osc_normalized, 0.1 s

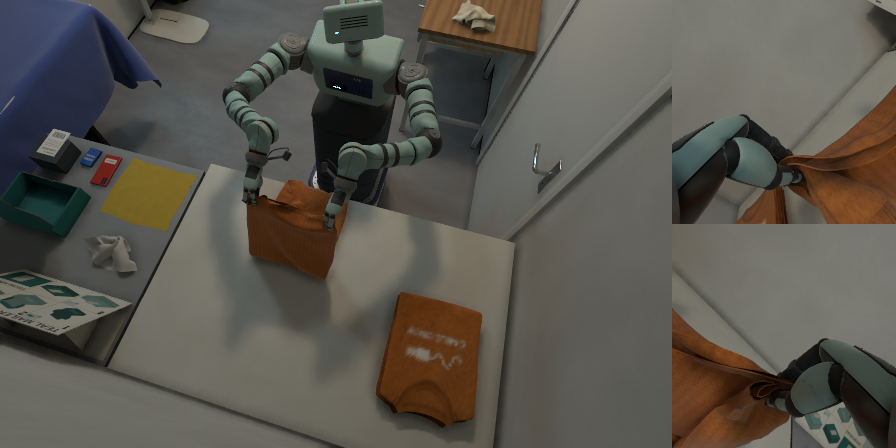R 732 -105 288, 34 0 -94, 94 0 34, 0, tips 13 30 105, 17 42 105, 2 42 105. L 733 135 288, 35 0 -94, -94 0 -35, 0, tips 13 -30 106, 18 -42 106, 6 -43 106. Base. Camera 1176 291 1315, -40 -13 -91, -32 95 1

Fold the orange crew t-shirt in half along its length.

[0.010, 0.000, -0.008, 0.000, 0.000, 0.000, 1.00, 0.000, 0.000, 0.000, 0.000, 0.000, 0.000, 0.000, 0.000, 0.000, 0.010, 0.000, -0.008, 0.000, 0.004, 0.000, 1.00, 0.000, 0.000, 0.000, 0.000, 0.000, 0.000, 0.000, 0.000, 0.000, 0.000, 0.000, 0.000]
